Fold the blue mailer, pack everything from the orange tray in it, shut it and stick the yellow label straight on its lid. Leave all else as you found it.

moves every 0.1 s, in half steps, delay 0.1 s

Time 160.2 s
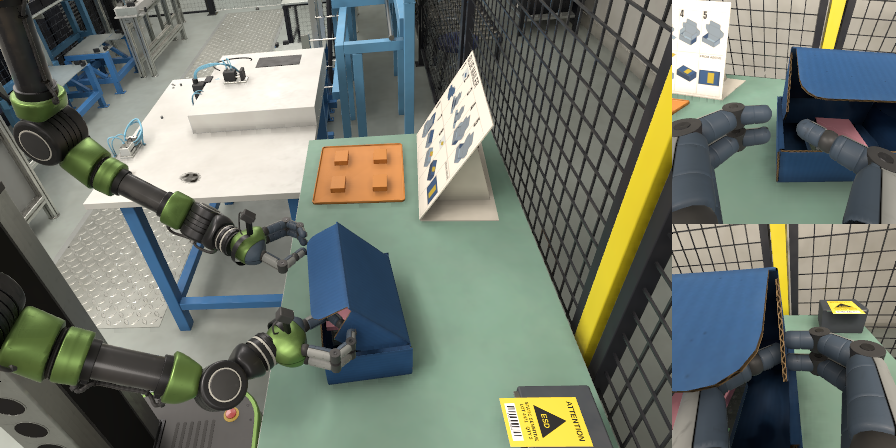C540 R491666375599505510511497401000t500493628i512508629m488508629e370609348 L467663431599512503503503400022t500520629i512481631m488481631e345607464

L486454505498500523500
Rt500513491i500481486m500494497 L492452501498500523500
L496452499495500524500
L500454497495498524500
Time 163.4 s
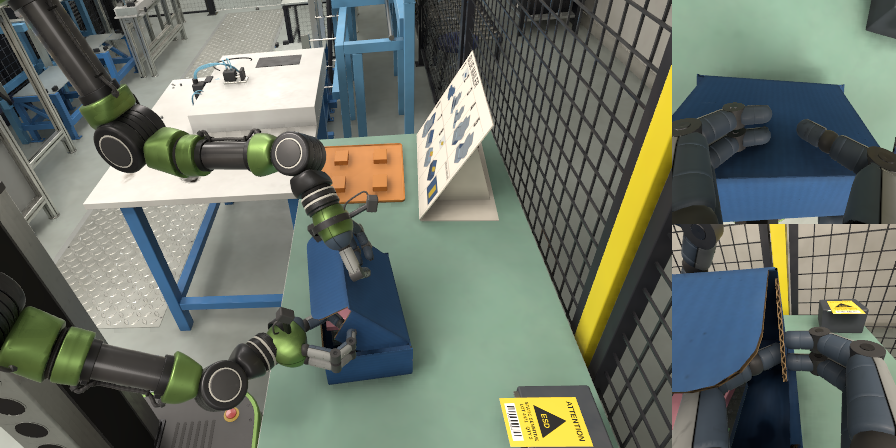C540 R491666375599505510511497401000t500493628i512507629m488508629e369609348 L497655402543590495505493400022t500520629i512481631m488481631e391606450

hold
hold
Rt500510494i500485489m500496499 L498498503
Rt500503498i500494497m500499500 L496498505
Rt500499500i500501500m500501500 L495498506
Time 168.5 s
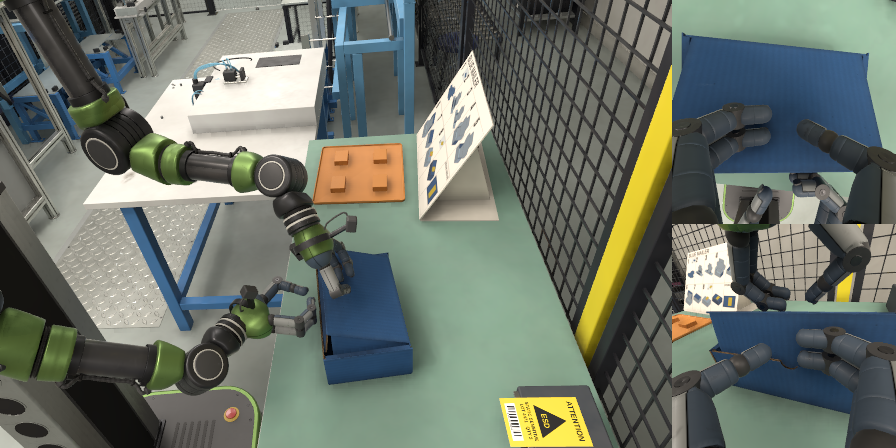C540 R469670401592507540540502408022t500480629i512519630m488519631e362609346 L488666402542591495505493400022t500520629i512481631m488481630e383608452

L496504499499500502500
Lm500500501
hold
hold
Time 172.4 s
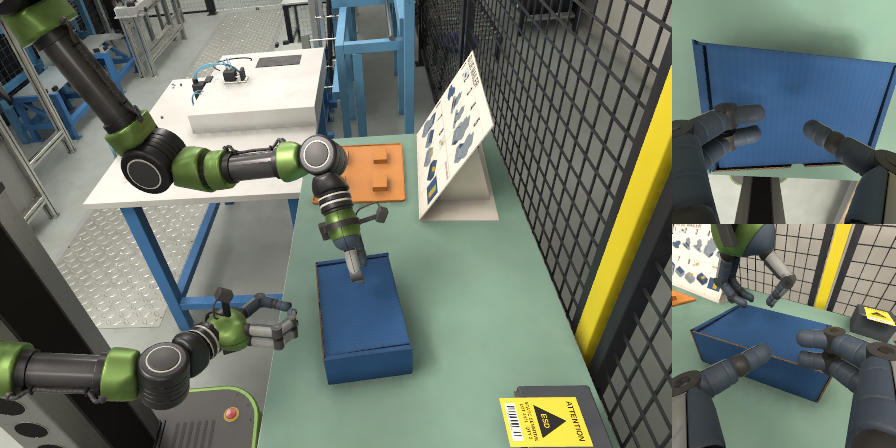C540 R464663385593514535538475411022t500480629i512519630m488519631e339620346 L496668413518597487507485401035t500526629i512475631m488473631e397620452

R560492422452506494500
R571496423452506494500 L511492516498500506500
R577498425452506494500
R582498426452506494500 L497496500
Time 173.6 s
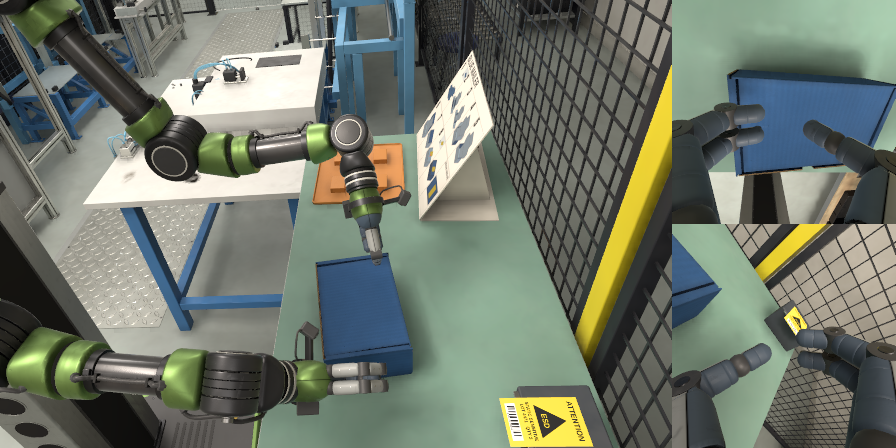C540 R500663351596524513527417451022t500480629i512519630m488519631e366626349 L502666420510598483508482402034t500526629i512475631m488475631e409616455

R602526453452506497500
R609538466454506496500
R614548477452504494500
R617558487454504496500
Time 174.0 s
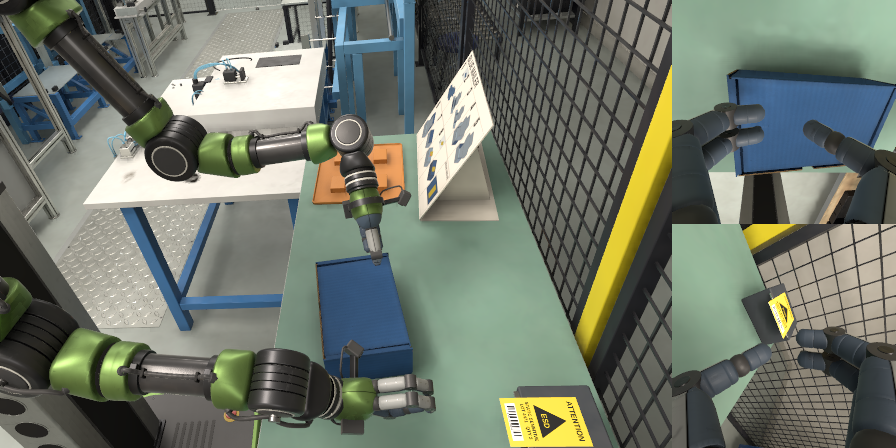C540 R519668342597523503523406476022t500480629i512519630m488519631e381625347 L502666420510598483508482402034t500526629i512475631m488475631e409616455

R612558493456504495500
R583542499468504496500
R546522502481502499500
hold
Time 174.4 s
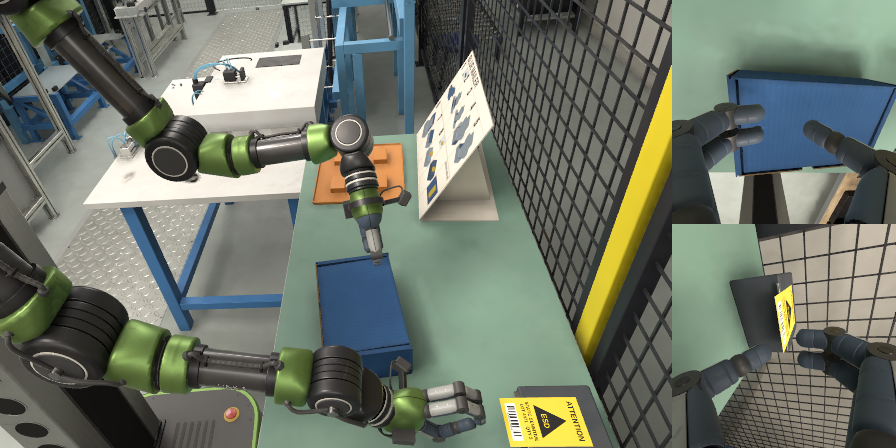C540 R536676340598520496520402497022t500480629i512519630m488519631e401620346 L502666420510598483508482402034t500526629i512475631m488475631e409616455

hold
hold
hold
R514506501
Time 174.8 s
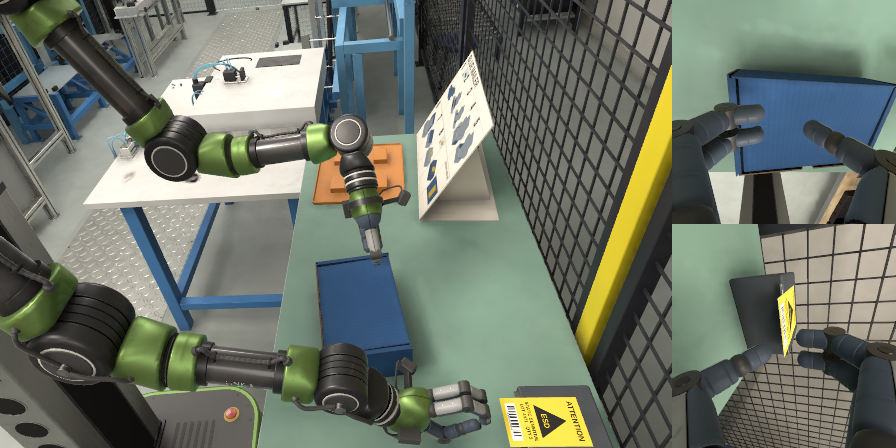C540 R537677340598521496520402499022t500480629i512519630m488519631e404619346 L502666420510598483508482402034t500526629i512475631m488475631e408616455

R530510500
R543512499
R548512498
R548508498
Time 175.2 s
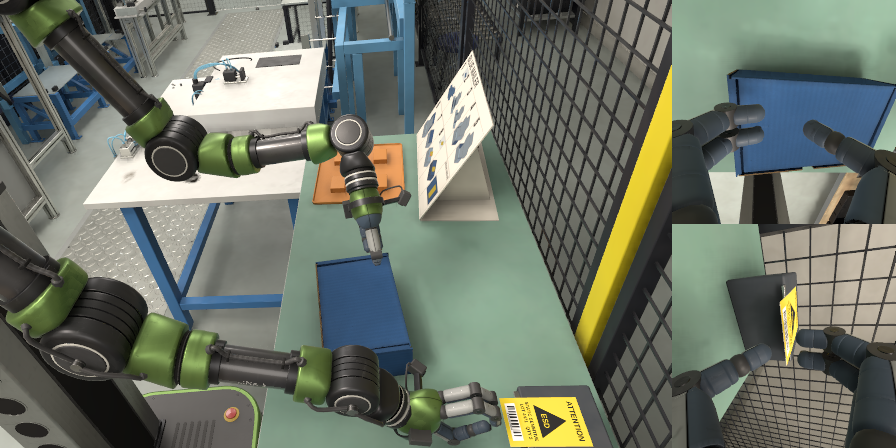C540 R542678340598520496520402499022t500480629i512519630m488519631e409617346 L502666420510598483508482402034t500526629i512475631m488475631e409616455

R548502498
R533498499
hold
R504498501
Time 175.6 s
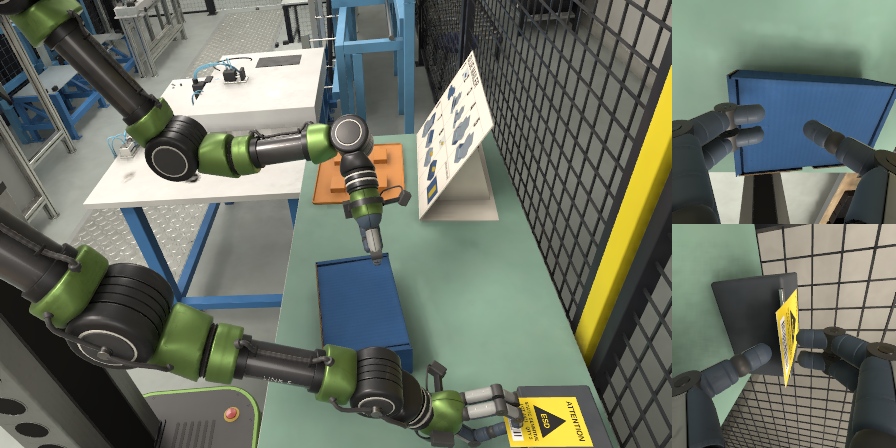C540 R549679340598520496520402499022t500480629i512519630m488519631e420611346 L502666420510598483508482402034t500526629i512475631m488475631e408616455

hold
hold
hold
Rt500504500i500496500m500495500
Rt500505500i500495500
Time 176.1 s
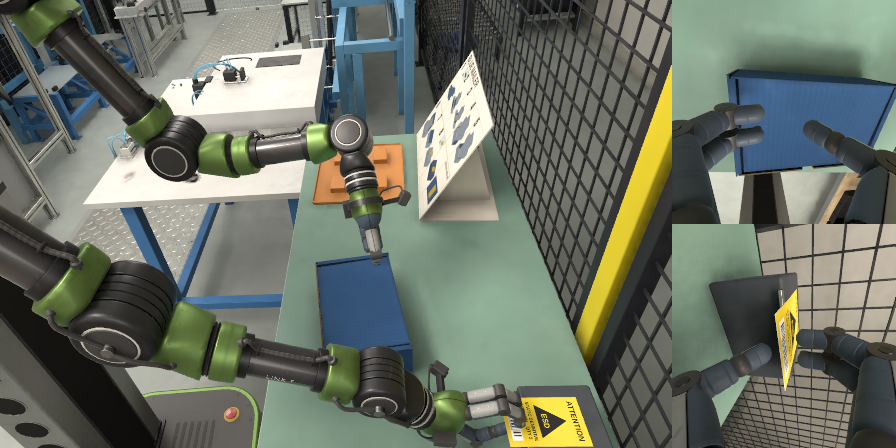C540 R549679340598521496521402499022t500480629i512519630m488519631e422610346 L502666420510598483508482402034t500526629i512475631m488475631e408616455

Rt500505500i500495500m500494499
Rt500505500i500495500m500494499
Rt500505500i500495500m500495500
Rt500505500i500495500m500495500
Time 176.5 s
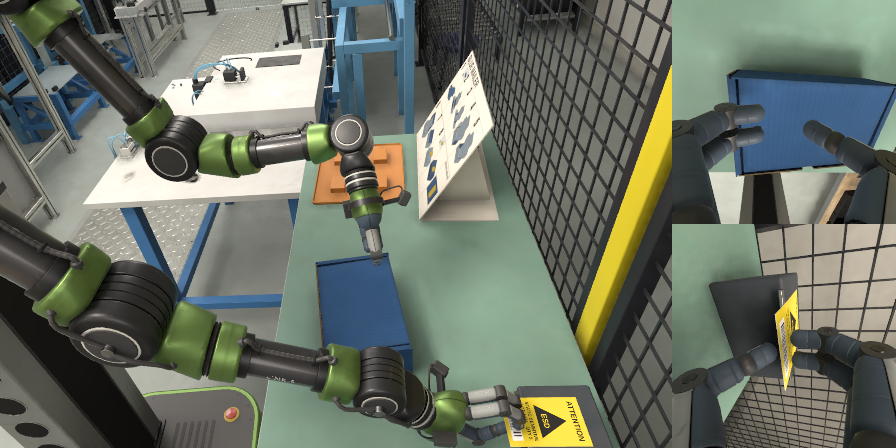C540 R549679340598521496521402499010t500486629i512514630m488513630e422610346 L502666420510598483508482402034t500526629i512475631m488475631e408616455

Rt500505500i500495500m500495500
Rt500505500i500495500m500495500
Rt500504500i500495500m500495500
Rt500501499i500499499m500499499
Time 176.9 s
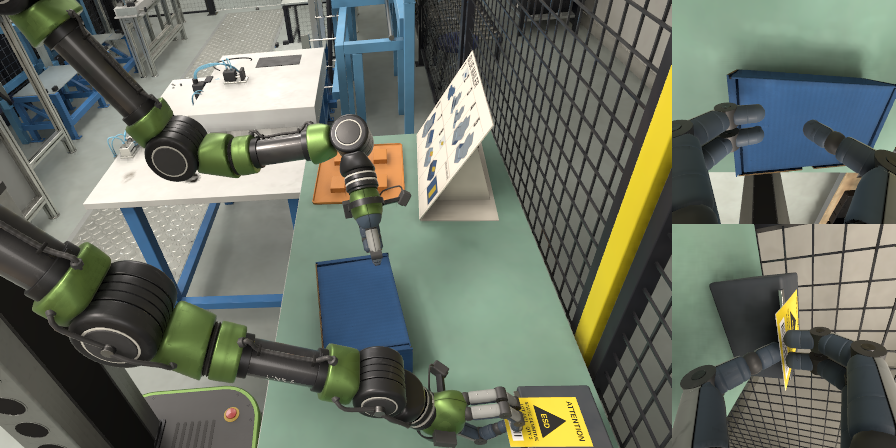C540 R549679340598521496521402499000t500491629i512508631m488508631e421610346 L502666420510598483508482402034t500526629i512475631m488475631e408616455

Rt500503497i500498498m500498498
hold
Rt500504498i500497499m500496499
Ri500497499m500496499
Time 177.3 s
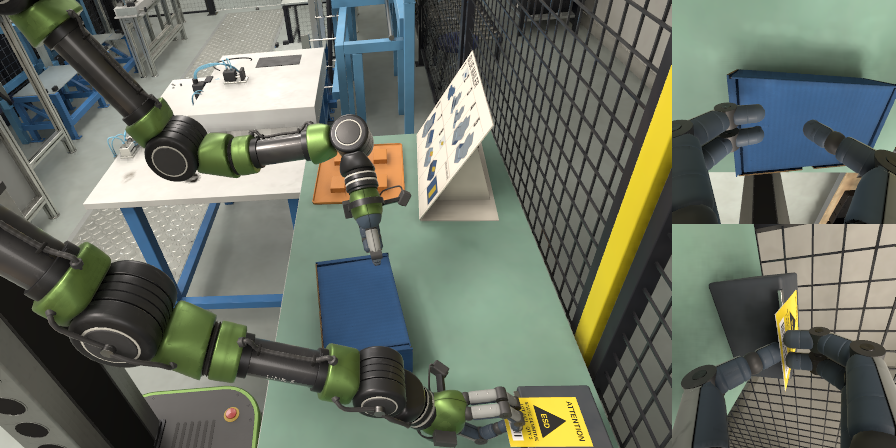C540 R549679340598521496521402499000t500492629i512508630m488508631e422610346 L502666420510598483508482402034t500526629i512475631m488475631e409616455

hold
R497496500
R493480500
R486460499
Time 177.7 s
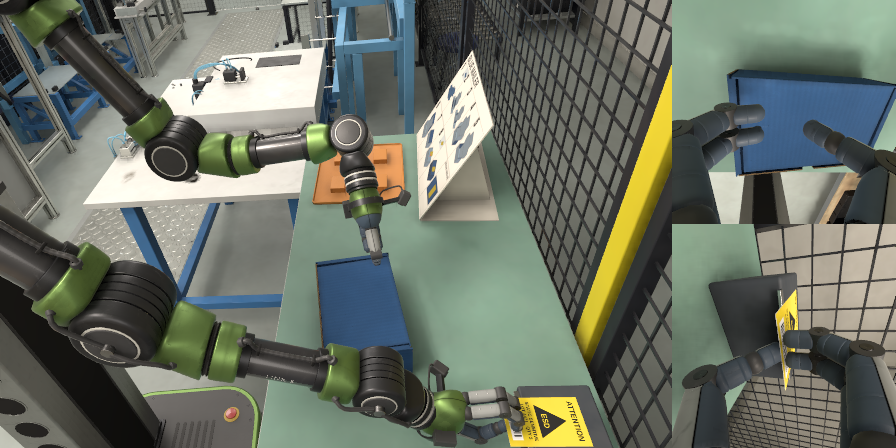C540 R549679340598521496521402499000t500492629i512507631m488507631e421610346 L502666420510598483508482402034t500526629i512475631m488475631e409616455

R472446501
R459442502
R449444502
R446448502
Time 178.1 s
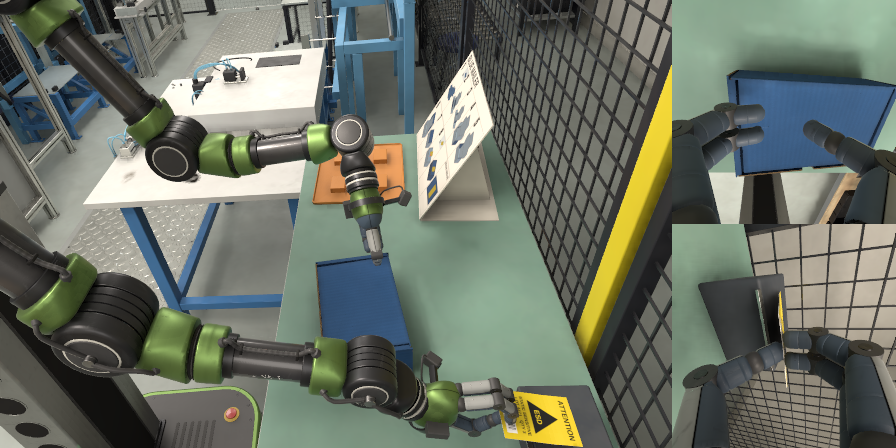C540 R545672340598521496521402499000t500493629i512507630m488506631e413615346 L502666420510598483508482402034t500526629i512475631m488475631e408616455

R436452505
R423456510501498498500
R408462527501496498500
R397468546
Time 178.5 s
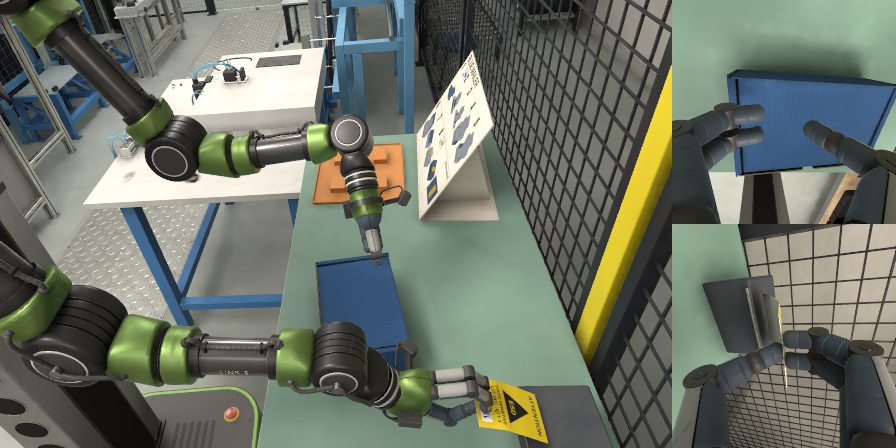C540 R535665341598521496521402499000t500493629i512507630m488506631e401620347 L502666420510598483508482402034t500526629i512475631m488475631e409616455

R389474562498494499500
R385476575498492499500
R386478580498492499500
R386480580501492498500
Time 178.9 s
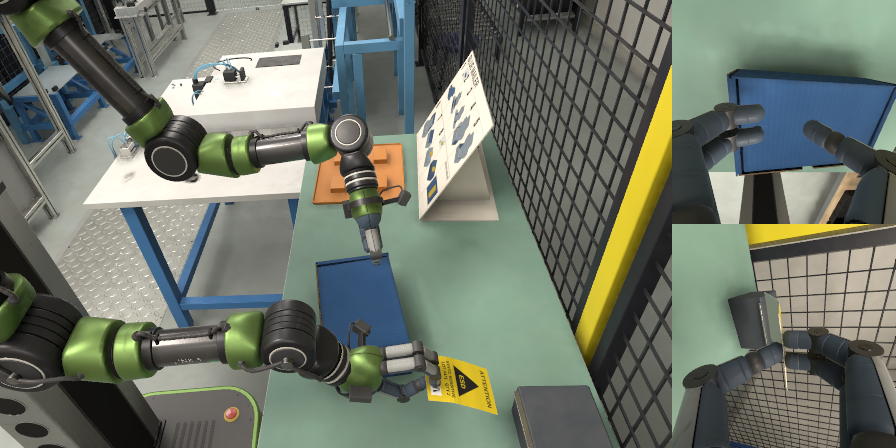C540 R518661351598521499521402500000t500493629i512507630m488506631e383625348 L502666420510598483508482402034t500526629i512475631m488475631e409616455

R388482581501492498500
R391484584501492498500
R403488595500492500500
R416494607500492500500
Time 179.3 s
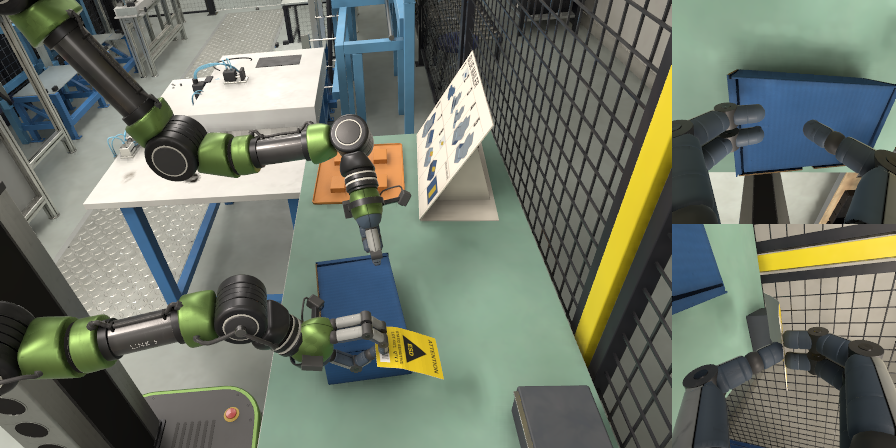C540 R501658364598521503521402500000t500493629i512507630m488506631e366626348 L502666420510598483508482402034t500526629i512475631m488475631e409616455

R439504619500492500500
R458512628501492498500
R473516634
R480518632501494498500
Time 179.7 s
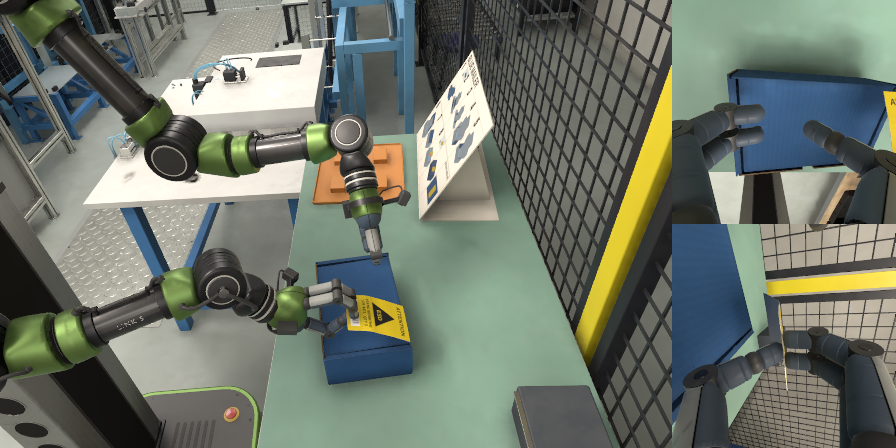C540 R491659383598521507521402501000t500493629i512507630m488506631e361625345 L502666420510598483508482402034t500526629i512475631m488475631e409616455

R483512597500494500500
R490506554
hold
hold
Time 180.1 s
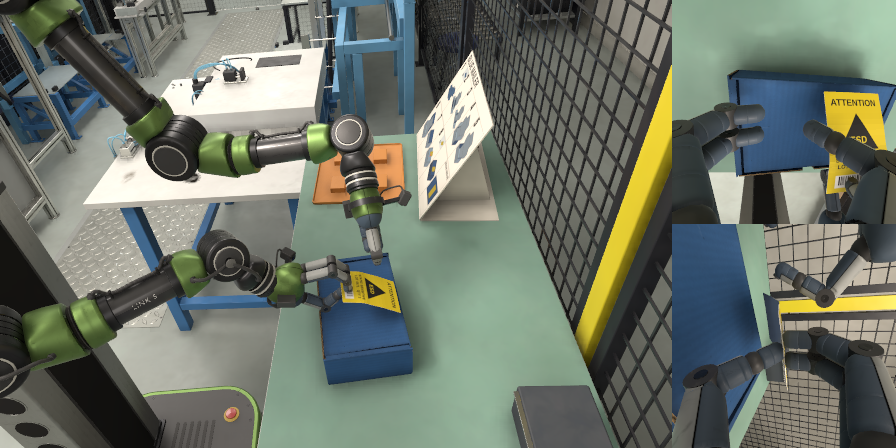C540 R490661397597521509521402501000t500493629i512507630m488506631e366625346 L502666420510598483508482402034t500526629i512475631m488475631e409616455

hold
hold
R500512500
R500522500500500503500
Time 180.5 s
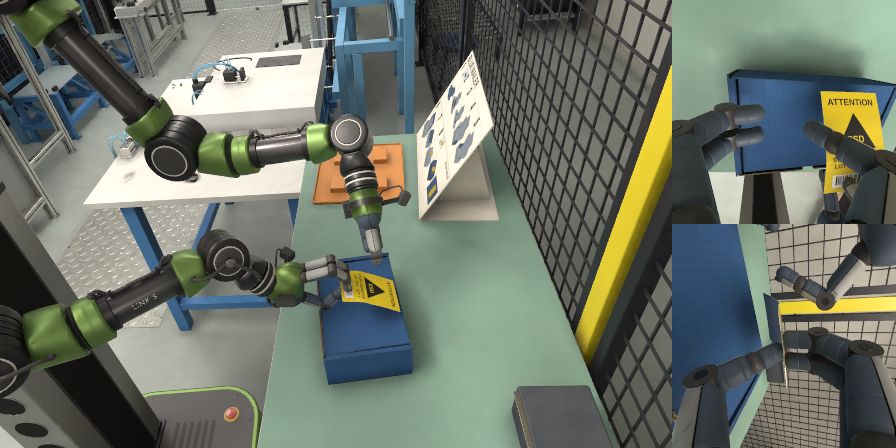C540 R489661398597521509521402501000t500493629i512507630m488506631e366625346 L502666420510598483508482402034t500526629i512475631m488475631e409616455

R499530502499500512500
R497528500497500520500 L498500496
R494524501496500529500 L500508473508500503500
R491522498495500536500 L503518445514500505500
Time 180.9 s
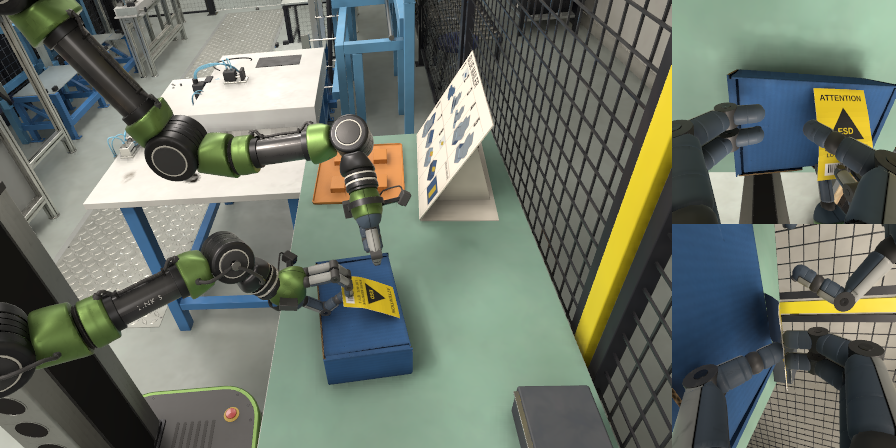C540 R490666398596527509527404502000t500493629i512507630m488506631e368626347 L502666419510598483508482402034t500526629i512475631m488475631e409616455

R491520498496500542500 L506524425518500509500
R491520498497500545500 L504528414523498509500
R491520498497500545500 L505528412523498509500
R491520498495500544500 L503528415521498508500
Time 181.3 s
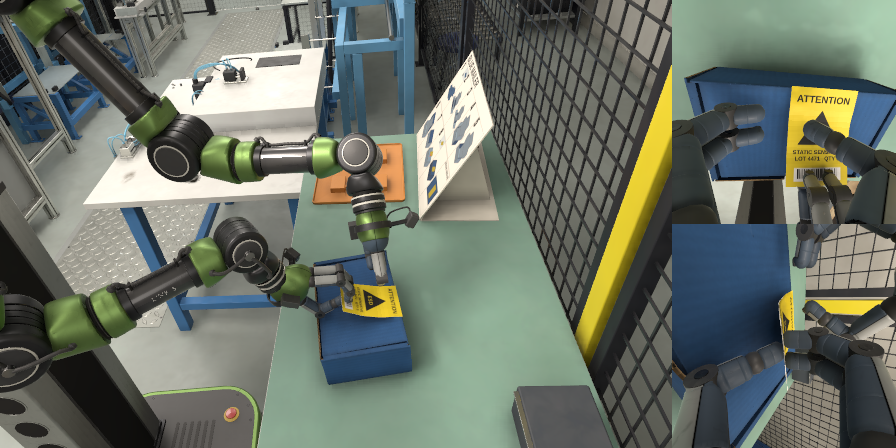C540 R488669398587548508548412504000t500493629i512507630m488506631e372626350 L503670409505600493509493401034t500526629i512475631m488475631e413613449

R490518500495500544500 L502520437515500506500
R490516500496500542500
R494510501497500530500
hold
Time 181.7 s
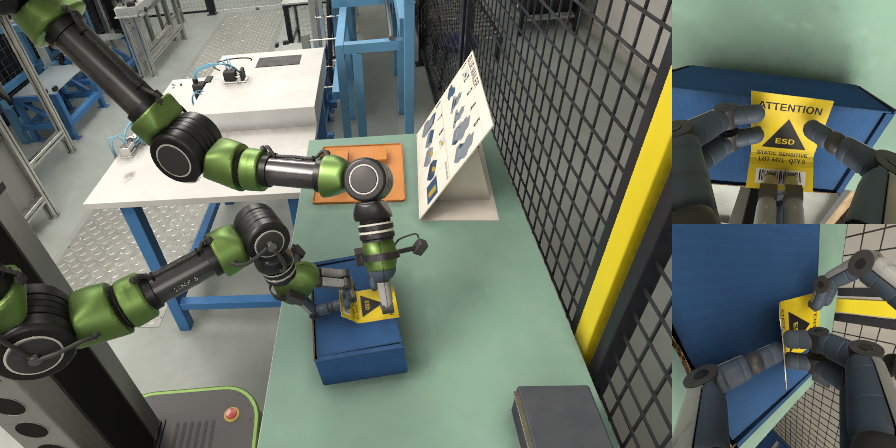C540 R487673397574567507567426506000t500493629i512507630m488506631e380625354 L504674399502600501509501400034t500526629i512475631m488475631e418608442

hold
hold
hold
hold
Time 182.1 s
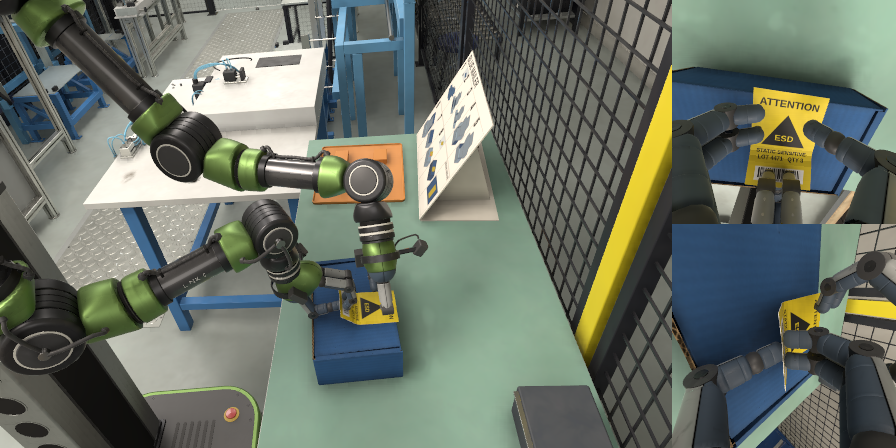C540 R487674397570571507570429506000t500493629i512507631m488506631e383624355 L503674399502600501509501400034t500526629i512475631m488475631e419608442

R497494500 L494498498
R494490501 L490498497500502500500
R486490499 L485498497500504500500
R478494499500498500500 L484498495
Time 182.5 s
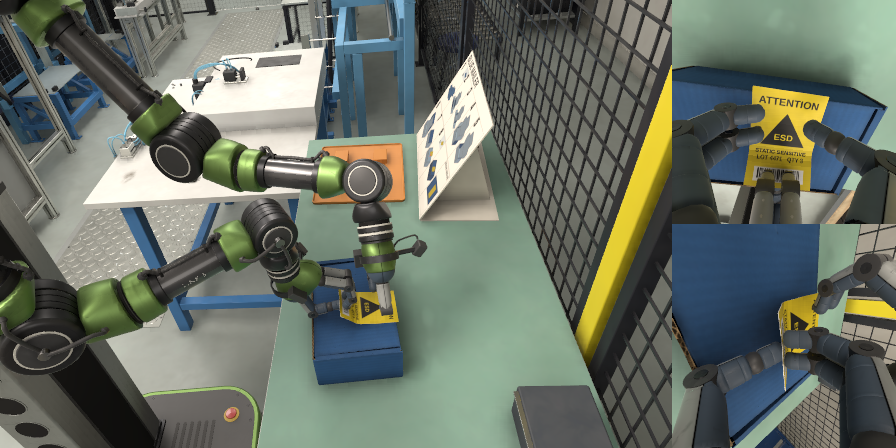C540 R487673397570571507570429506000t500493630i512507631m488506631e383624355 L503674399502600501509501400034t500526629i512475631m488475631e418608442

R471498499 L482498494500504500500
R471502499500496500500 L482498494500504500500
R478504499t500504497
L491498498
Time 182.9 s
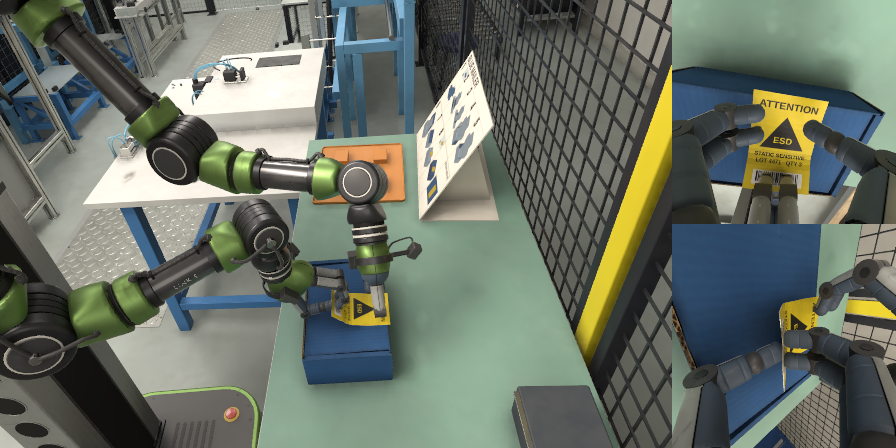C540 R483673397570571508570429507000t500493630i512507631m488506630e380625354 L500674398502600501506501400034t500526629i512475631m488475631e416610442

R494500501
hold
hold
hold
hold
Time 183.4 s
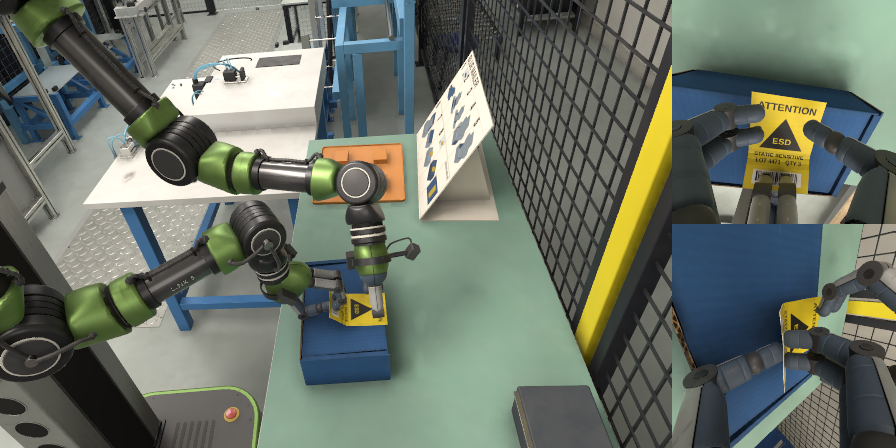C540 R482673397570571508570429507000t500493629i512508631m488506630e379625353 L500674398502600501506501400034t500526629i512475631m488475631e416610442

R494498501
hold
hold
hold
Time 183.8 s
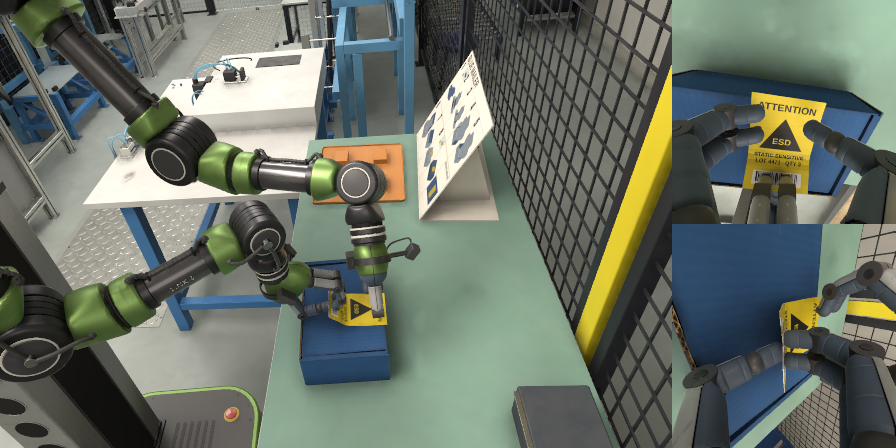C540 R482673397570571508570429507000t500493629i512508631m488506630e379625353 L500674398502600501506501400034t500526629i512475631m488475631e416610442

hold
Rt500506496i500495498m500497499 L496500532500502500500
Rt500509493i500492496m500494497 L493500564500506500500
Rt500510493 L488500593500506500500
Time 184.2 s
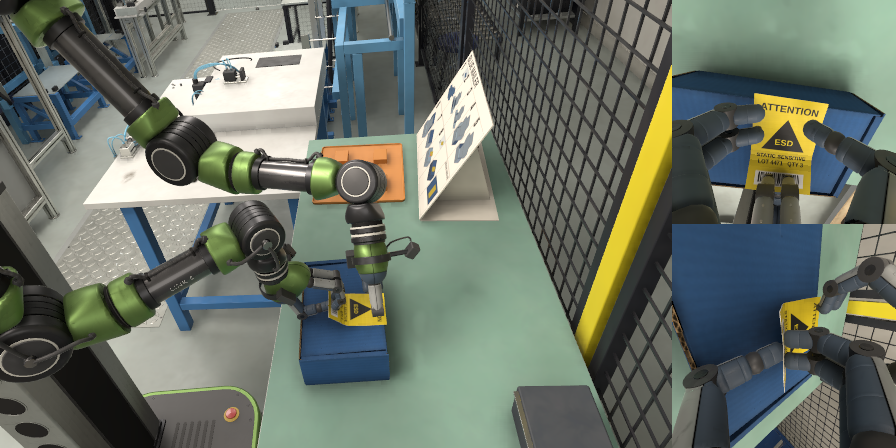C540 R482673397570571508570429507000t500493629i512507631m488506630e379625353 L500674400502600501505501400034t500526629i512475631m488475631e416610442

Ri500492495 L486502599500508500500
L488512583
R499498502 L490524560
R504494501501500496500 L495528534
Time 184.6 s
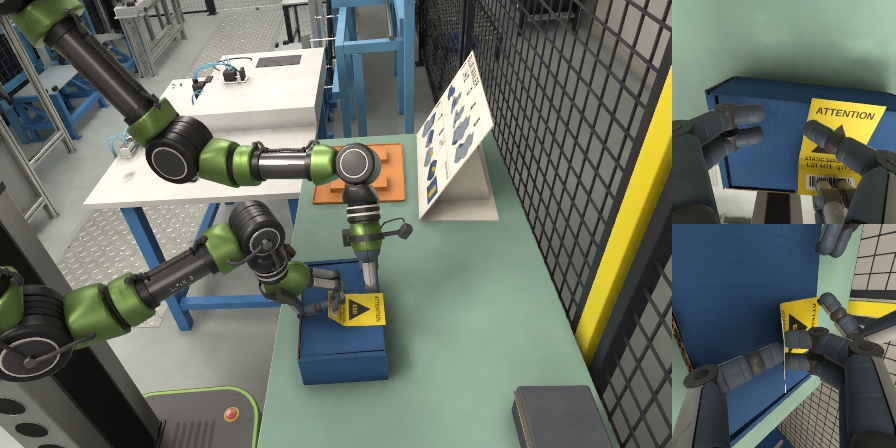C540 R482673397570571508570429507000t500494629i512507630m488505630e379625353 L498675414502600501502501400034t500526629i512475631m488475631e412613448

R509488502500500490500 L497524515
R512484501501500486500
R512480501501500481500
R512480501503500480500 L498506503
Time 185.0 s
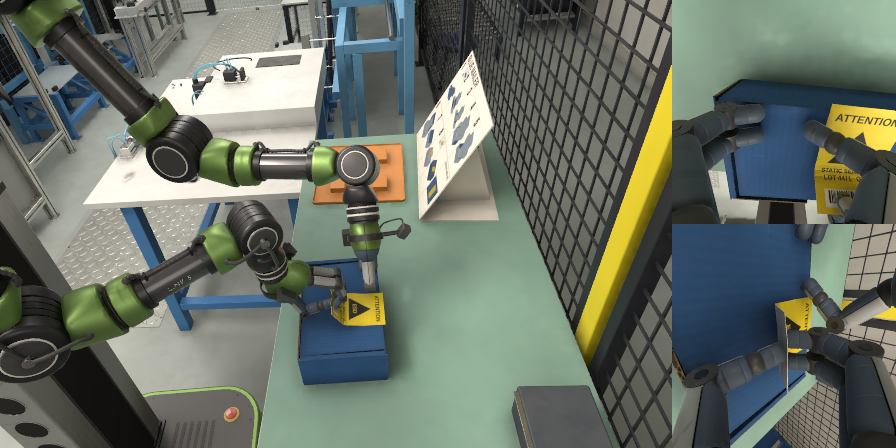C540 R483671397574567508567426507000t500494628i512507630m488505630e378625353 L498678417502600501501501400034t500526629i512475631m488475631e412613450

R510480500501500478500
R507480500502500477500 Lt500501501
R503478500502500477500 L497506500503500500500
R500484500503500482500 Lt500500502
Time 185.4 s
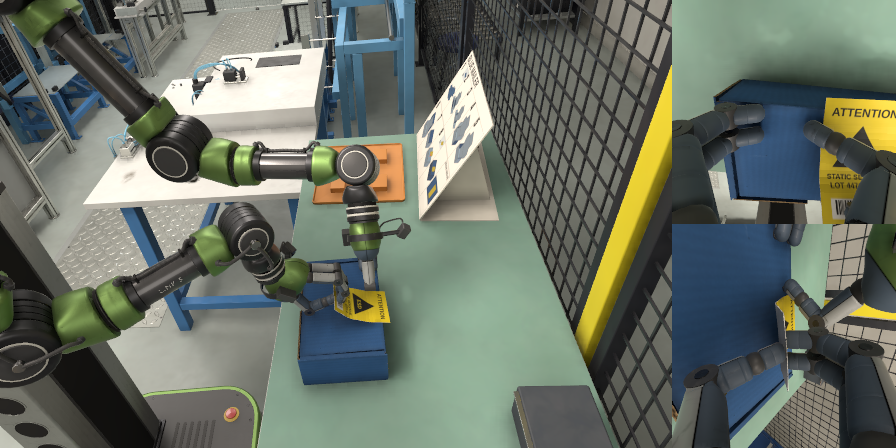C540 R485668398581558509558419506000t500494628i512507630m488506630e376625351 L498678417502600501501501400034t500526629i512475631m488475631e412613450

hold
hold
L498506503502500501500t500501502
hold
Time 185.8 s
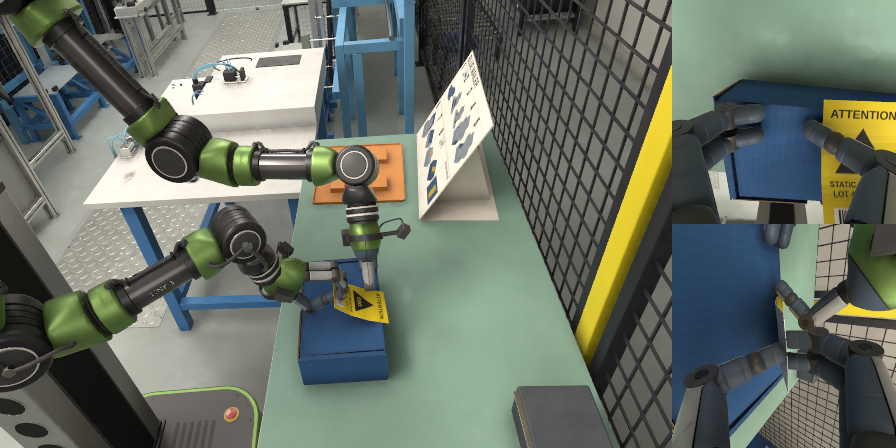C540 R485666397584553509553415505000t500494628i512507630m488506630e373625350 L498678417502600501501501400034t500525629i512475631m488475631e412613450

hold
hold
hold
R500500500
Lt500501502
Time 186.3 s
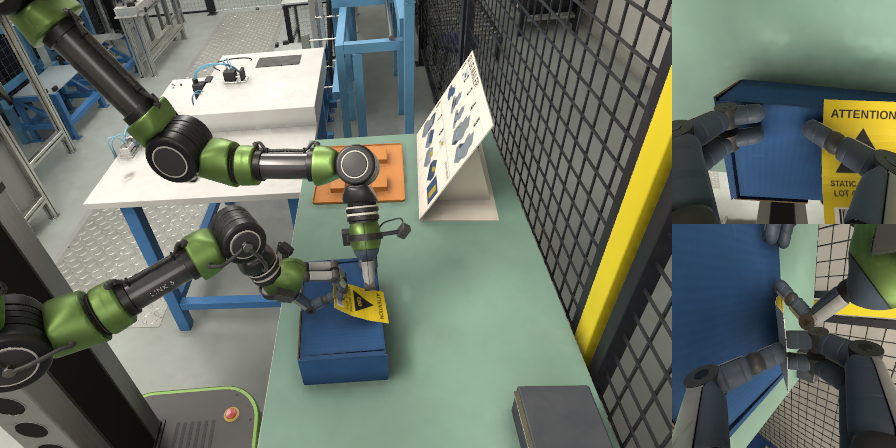C540 R485667397584553509553415505000t500494628i512507630m488506630e373626350 L498678417502600501501501400034t500526629i512475631m488475631e412613450

hold
Rt500508495i500492496m500493496
Lt500502501
hold
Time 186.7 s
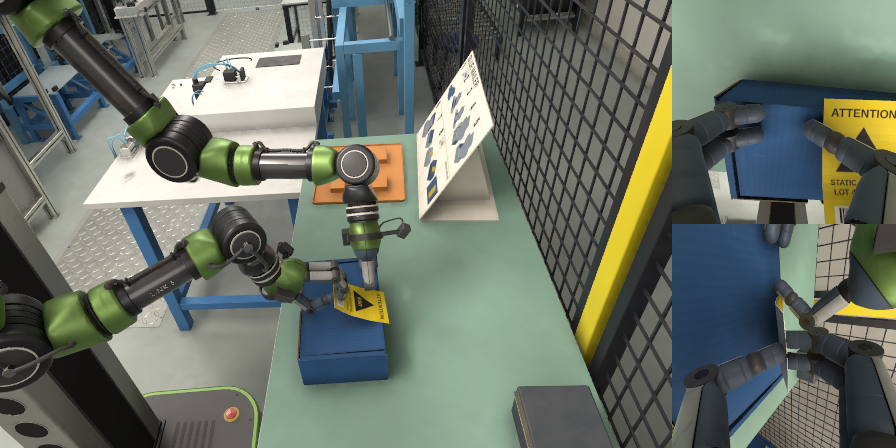C540 R485667397584553509553415505000t500494628i512507630m488506630e373626350 L498677417502600501501501400034t500526630i512475631m488475631e412613450

hold
R502488501499500494500
R503480500501500488500
R503480500
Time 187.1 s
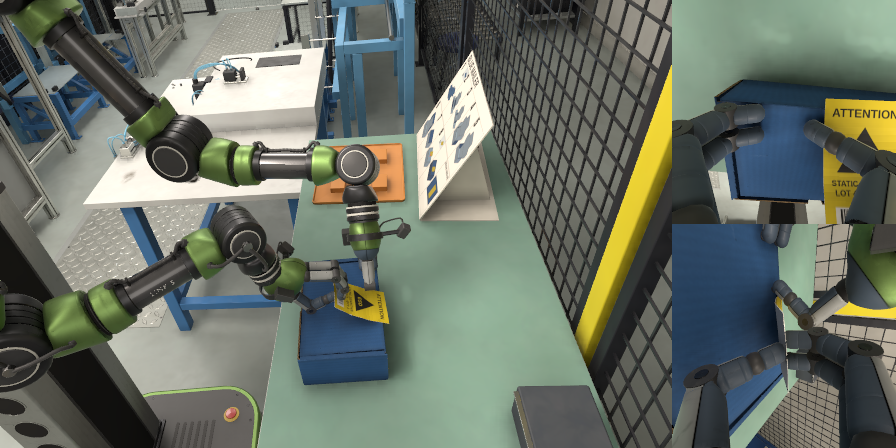C540 R486666398585552509552415505000t500494628i512506630m488506630e373626350 L498678417502600501501501400035t500526629i512475631m488475631e412613450

hold
R500494500 Lt500501502
hold
hold
